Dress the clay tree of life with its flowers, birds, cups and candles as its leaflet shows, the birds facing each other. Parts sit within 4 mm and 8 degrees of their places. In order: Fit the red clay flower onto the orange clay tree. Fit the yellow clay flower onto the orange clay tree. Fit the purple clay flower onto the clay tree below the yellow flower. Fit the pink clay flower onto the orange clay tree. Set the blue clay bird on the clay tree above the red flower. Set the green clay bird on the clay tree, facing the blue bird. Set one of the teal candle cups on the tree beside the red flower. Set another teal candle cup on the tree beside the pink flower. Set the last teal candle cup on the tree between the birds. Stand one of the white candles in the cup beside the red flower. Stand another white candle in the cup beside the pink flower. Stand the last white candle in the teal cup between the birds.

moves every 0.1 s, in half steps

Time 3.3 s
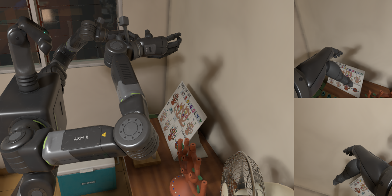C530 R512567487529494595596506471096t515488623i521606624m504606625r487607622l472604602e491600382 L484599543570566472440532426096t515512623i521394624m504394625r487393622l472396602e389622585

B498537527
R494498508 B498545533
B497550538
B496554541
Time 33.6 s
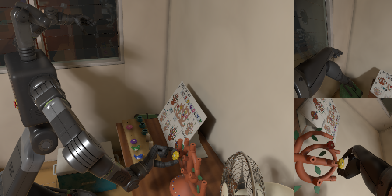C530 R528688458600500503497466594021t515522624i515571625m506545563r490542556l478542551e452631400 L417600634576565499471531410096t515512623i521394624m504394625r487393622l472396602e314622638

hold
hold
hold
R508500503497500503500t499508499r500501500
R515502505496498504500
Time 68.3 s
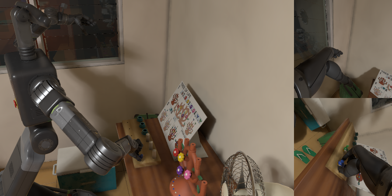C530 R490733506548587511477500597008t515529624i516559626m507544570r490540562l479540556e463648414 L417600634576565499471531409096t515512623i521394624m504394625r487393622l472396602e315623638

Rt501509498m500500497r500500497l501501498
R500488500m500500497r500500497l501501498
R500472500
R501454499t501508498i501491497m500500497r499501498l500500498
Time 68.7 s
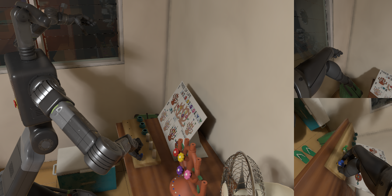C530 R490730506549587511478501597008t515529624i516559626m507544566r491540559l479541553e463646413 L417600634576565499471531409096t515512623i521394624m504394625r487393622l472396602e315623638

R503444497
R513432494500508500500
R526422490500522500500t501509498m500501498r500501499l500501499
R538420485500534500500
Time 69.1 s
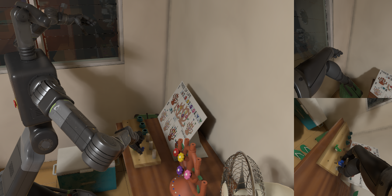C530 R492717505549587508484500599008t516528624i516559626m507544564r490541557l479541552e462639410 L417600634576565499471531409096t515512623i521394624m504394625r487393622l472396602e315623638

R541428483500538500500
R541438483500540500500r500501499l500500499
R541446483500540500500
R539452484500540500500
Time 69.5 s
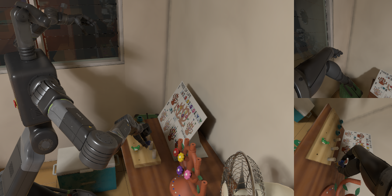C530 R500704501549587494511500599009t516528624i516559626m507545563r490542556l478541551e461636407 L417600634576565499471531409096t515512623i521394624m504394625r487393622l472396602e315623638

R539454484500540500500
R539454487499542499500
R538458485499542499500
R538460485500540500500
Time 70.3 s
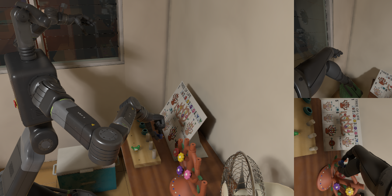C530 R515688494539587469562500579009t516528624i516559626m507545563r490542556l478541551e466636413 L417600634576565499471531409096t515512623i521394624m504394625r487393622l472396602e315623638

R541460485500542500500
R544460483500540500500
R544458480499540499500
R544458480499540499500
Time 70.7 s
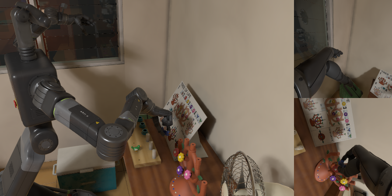C530 R523680490529587459581500558009t516528624i516559626m507545563r490542556l478541551e471637419 L417600634576565499471531409096t515512623i521394624m504394625r487393622l472396602e315623638

R548456479500540500500
R555452475500540500500
R563448471497540500500
R567452467499536499500
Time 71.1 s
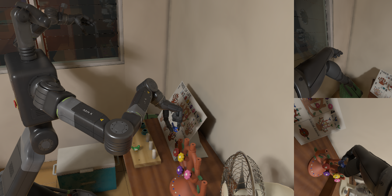C530 R533671485516587453594501533009t516528624i516559626m507545563r490542556l478541551e475637426 L417600634576565499471531409096t515512623i521394624m504394625r487393622l472396602e315623638

R570466465500524500500
R560490468500512500500
R535516482
R512524492
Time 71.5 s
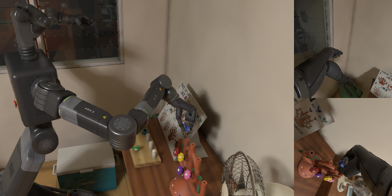C530 R544668480510587451598501522009t516528624i516559626m507545563r490542556l478541551e477636429 L417600634576566499471531409096t515512623i521394624m504394625r487393622l472396602e315623638

hold
R499502499t502509498r499501500
hold
hold
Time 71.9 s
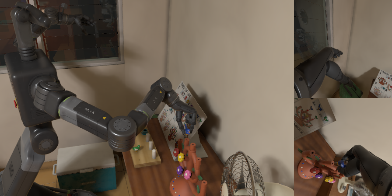C530 R544670479511587451597501522009t517528624i516559626m507545563r490543556l478541551e477637429 L417600634576565499471531409096t515512623i521394624m504394625r487393622l472396602e315623638

hold
hold
hold
R501506499495500507500
R503512500492500512500
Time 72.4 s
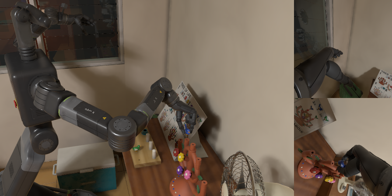C530 R544670479511587451597501522009t517528624i516559626m507545563r489543556l478541551e477637429 L417600634576565499471531409096t515512623i521394624m504394625r487393622l472396602e315623638

R504516502
R501516501498500504500
Re501498501
R499504499
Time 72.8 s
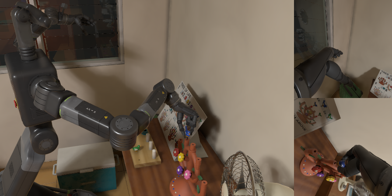C530 R544674479506585448597507522007t517529624i516558625m507545563r489543556l478541551e478637431 L417600634576565499471531409096t515512623i521394624m504394625r487393622l472396602e315623638

Rt500509498
Rt499506498i500496499
Rt499504499i500497499m500499502r500500502l501500502
Rm500499503r500499503l501499503
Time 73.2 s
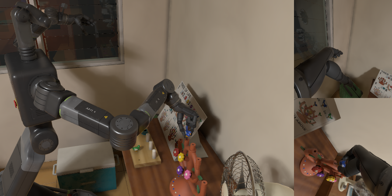C530 R544674479506585448597507522006t517530624i516558625m507545563r489543557l478541551e478637431 L417600634576565499471531409096t515512623i521394624m504394625r487393622l472396602e315623638

Rm500499504
R499498499r500499502
hold
hold
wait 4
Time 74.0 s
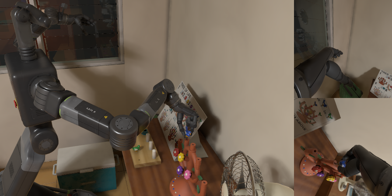C530 R544674479506585448597507522006t516530624i516558625m507544567r490541560l479540554e478637431 L417600634576565499471531409096t515512623i521394624m504394625r487393622l472396602e315623638

R500488500
R499480501
R499482501
hold
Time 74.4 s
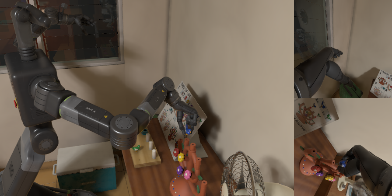C530 R544671479506585448597507522006t516530624i516558625m507544567r490541560l479540554e478636431 L417600634576565499471531409096t515512623i521394624m504394625r487393622l472396602e315623638

hold
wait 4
R497500500501500489500
R496504501501500480500
R496508501501500483500
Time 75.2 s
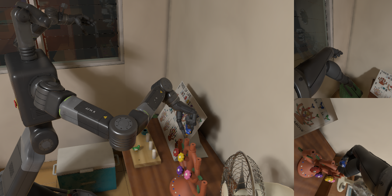C530 R544671479511585449598500522006t516530624i516558625m507544567r490541560l479540554e478637429 L417600634576566499471531409096t515512623i521394624m504394625r487393622l472396602e315623638

R499510499
R500512497
R500514500
R500510500
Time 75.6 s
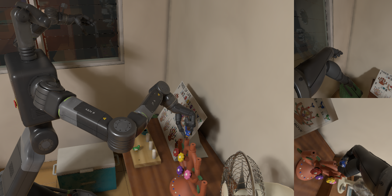C530 R544674479514585449597497522006t516530624i516558625m507544567r490541560l479540554e477638429 L417600634576565499471531409096t515512623i521394624m504394625r487393622l472396602e315623638

R500504500
hold
hold
R500504500
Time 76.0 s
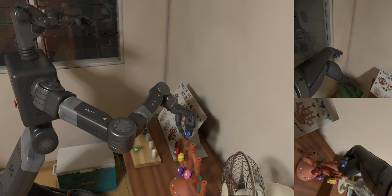C530 R544675479514585449597497522006t516530624i516558625m507544567r490541560l479540554e477638429 L417600634576565499471531409096t515512623i521394624m504394625r487393622l472396602e315623638

R500510500
R500514500
R499514499
R499512499
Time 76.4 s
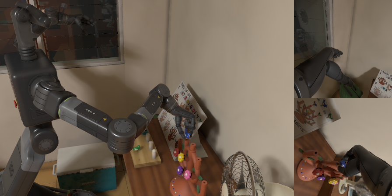C530 R544677479514585449597497522006t516530624i516558625m507544567r490541560l479540554e477639429 L417600634576565499471531409096t515512623i521394624m504394625r487393622l472396602e315623638

R500508500
R500504500
hold
hold
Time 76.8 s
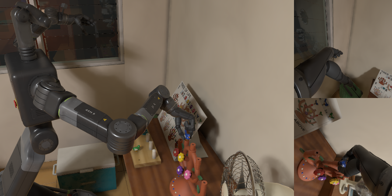C530 R544679479514585449597497522006t516530624i516558625m507544567r490541560l479540554e477639429 L417600634576565499471531409096t515512623i521394624m504394625r487393622l472396602e315623638

hold
R500496500t500502500i500498500
Rt500499500i500499500
R500496500i500501500
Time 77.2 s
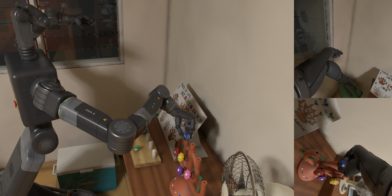C530 R544678479514585449597497522006t516530624i516559626m507544567r490541560l479540554e477639429 L417600634576565499471531409096t515512623i521394624m504394625r487393622l472396602e315623638

Rt500498500i500502500
Rt500498500i500503500
Rt500497500i499503500
Rt500492500i499510500m500500502r500500502l500500502
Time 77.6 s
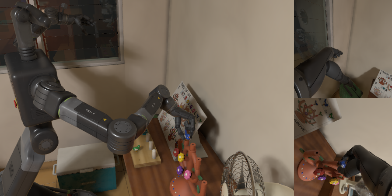C530 R544678479514585449597497522011t516527624i516561626m507544567r490541560l479540554e477639429 L417600634576565499471531409096t515512623i521394624m504394625r487393622l472396602e315623638

Rt499495500i499510500m500499503r500498503l500498503
R500498500m500499504r500498503e498514504
Rm499499503r500499503l501499503e495532507
Rm499500502e492548512
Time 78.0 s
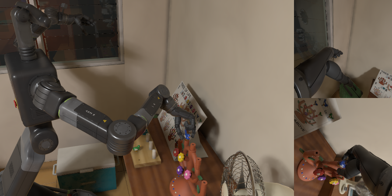C530 R544678480514585449597497522020t515522624i515571626m507543571r490540563l478538557e476642429 L417600634576565499471531409096t515512623i521394624m504394625r487393622l472396602e315623638

Rm500500502r500500502e491550514
Rr500500502l500500501e488550513
Rm500501502e489554521
Re487556525
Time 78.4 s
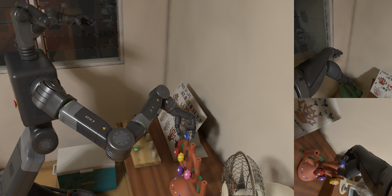C530 R544678480514585449597497522020t515522624i515572626m507543573r490540566l479538559e474652432 L417600634576565499471531409096t515512623i521394624m504394625r487393622l472396602e315623638

Re485556529
Re484556533
Re483558539
Re483556544
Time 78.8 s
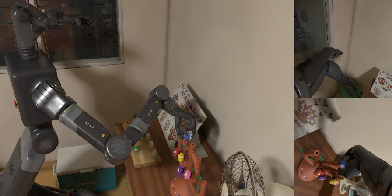C530 R544678480514585449597497522021t515522624i515572626m506543574r490540566l478538559e471664439 L417600634576565499471531409096t515512623i521394624m504394625r487393622l472396602e315623638

R500498500e481554548
Re480552553
Re479550558
Re479546561
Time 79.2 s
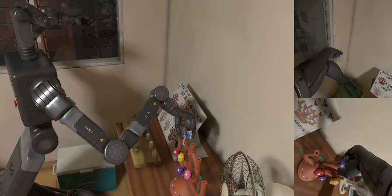C530 R544678480514585449597497522021t515522624i515572626m506543574r490540566l478538559e467674449 L417600634576565499471531409096t515512623i521394624m504394625r487393622l472396602e315623638

Re479542564
Re477538568
Re477532574
R499490499t500498500i500502500e486518560
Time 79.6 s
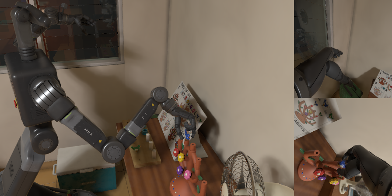C530 R544678480514585449597497522021t515522624i515572626m506543574r490540566l478538559e462681462 L417600634576566499471531409096t515512623i521394624m504394625r487393622l472396602e315623638

R500474500e502500536
R500454500
R496442501
R478446514504506499500
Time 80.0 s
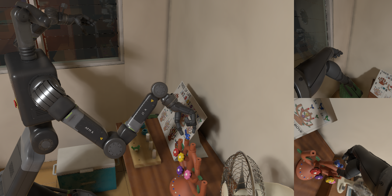C530 R543671480514585449597497522023t515520624i515574626m506543574r490540566l478538559e464680467 L417600634576565499471531409096t515512623i521394624m504394625r487393622l472396602e315623638

R454460535512518495500
R438482547519526494500e482514558
R436502548523530493500
R442516543524532494500
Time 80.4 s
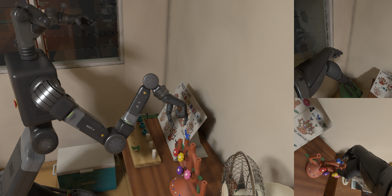C530 R534666487511589455599493510023t515520624i515574626m506544574r490540566l478538559e462681477 L417600634576566499471531409096t515512623i521394624m504394625r487393622l472396602e315623638

R451524535523532493500
R456526531523532493500
R457530527523532493500
R460528527523532493500
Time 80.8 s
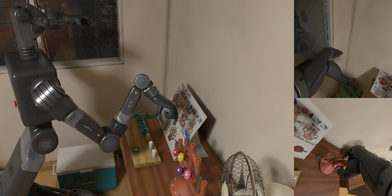C530 R524671495507595469598488486023t515520624i515574626m506544574r490540566l478538559e454686484 L417600635576565499471531409096t515512623i521394624m504394625r487393622l472396602e315623638

R463530525523532493500
R463530525523532493500
R463532522524532494500
R466530522524532494500e459516520
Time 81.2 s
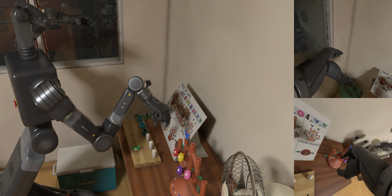C530 R516677501507598483592487463023t515520624i515574626m506544574r490540566l478538559e445691490 L417600635576565499471531409096t515512623i521394624m504394625r487393622l472396602e315623638

R468532521523532493500e466516506
R468532521522530494500e472516495
R468534521522530494500e469516495
R468534521523532493500e463516501
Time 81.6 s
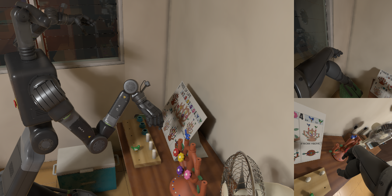C530 R509684506510599499580491440023t515520624i515574626m506544574r490540566l478538559e438694490 L417600634576565499471531409096t515512623i521394624m504394625r487393622l472396602e315622638

R466536519523532493500e459516505
R466538519523532493500e456516504
R468540521523530493500e457514500
R468542521523530493500e459514493
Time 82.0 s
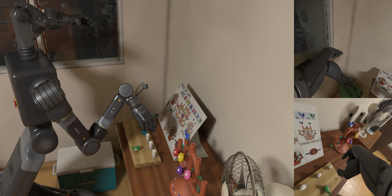C530 R502692511516598512564499423023t515520624i515574626m506544574r490540566l478538559e430697490 L417600635576565499471531409096t515512623i521394624m504394625r487393622l472396602e315622638

R466544522524530494500e460514488
R465548523524532494500e461514483
R465552523523532493500e462514478
R463562525523532493500e462516469
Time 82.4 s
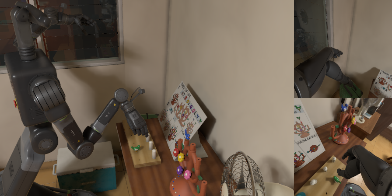C530 R495701516525594523546509412023t515520624i515574626m506544574r490540566l478538559e422700487 L417600634576565499471531409096t515512623i521394624m504394625r487393622l472396602e315622638

R460572527525530492500e464514460
R462578526519524494500e473514454
R469580522513514497500e486510451
R479574516506508500500e494506460
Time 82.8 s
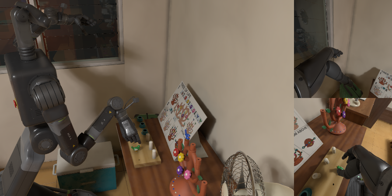C530 R488714521533590530533519407023t515520624i515574626m506544574r490540566l478538559e416703478 L417600634576565499471531409096t515512623i521394624m504394625r487393622l472396602e314622638

R490558506e492502475
R497536503e491502490
hold
hold
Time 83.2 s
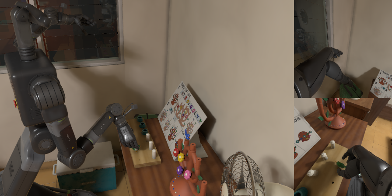C530 R486725523534589530530520407023t515520624i515574626m506544574r490540566l478538559e415703475 L417600634576565499471531409096t515512623i521394624m504394625r487393622l472396602e315623638

hold
hold
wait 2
R504500499
hold
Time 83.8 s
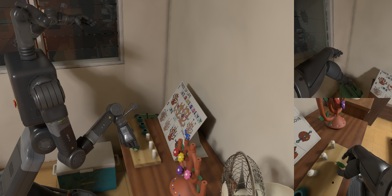C530 R486725523533589530531520407023t515520624i515574626m506544574r490540566l478538559e415703475 L417600634576565499471531409096t515512623i521394624m504394625r487393622l472396602e315622638

hold
hold
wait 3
R501520499t500505500i500494500
R501540499501498499500
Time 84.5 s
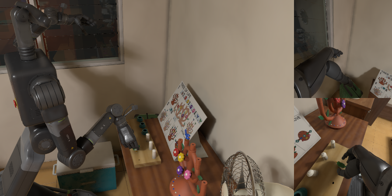C530 R486727523533589530531520407020t515522624i515571626m506543574r490540566l478538559e415703475 L417600634576565499471531409096t515512623i521394624m504394625r487393622l472396602e315622638

R500542497t500505500i500494500
R502528496t500504500i500493500
R501512499t500504500i500494500
R503504500t500504500i500493500
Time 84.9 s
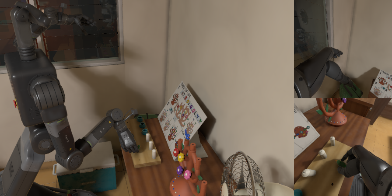C530 R486732523534589531531520407011t515527624i515563626m506543574r490540566l478538559e413703473 L417600634576565499471531409096t515512623i521394624m504394625r487393622l472396602e315622638

Rt500504500i501493500
Rt500504500i501493500
R501500499t500502500i501496499
Rt501506498i501493497m500500498r500501498l500501499
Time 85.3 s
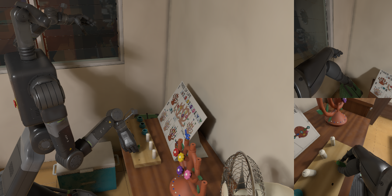C530 R486732523534589531531520407008t515528625i516560626m506544574r490540566l478539559e413703473 L417600634576565499471531409096t515512623i521394624m504394625r487393622l472396602e315622638

Rt501509497i501491496m500500497r500500497l501501497
Rm500500497
Rt501511498i502490498m500500497r500500497l501501497
Rm500500497r500500497
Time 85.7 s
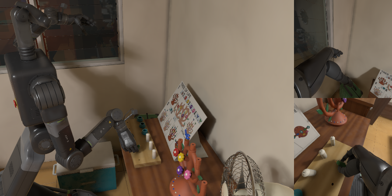C530 R486732523534589531531520407007t515529624i516559626m506544570r490540562l479540556e413703473 L417600634576565499471531409096t515512623i521394624m504394625r487393622l472396602e315622638

Rt501510498m500500497l500500498
R501490499m500500497r500500497l500500498
R501474499
R503456497i501490496m500500497r500501497l500501498
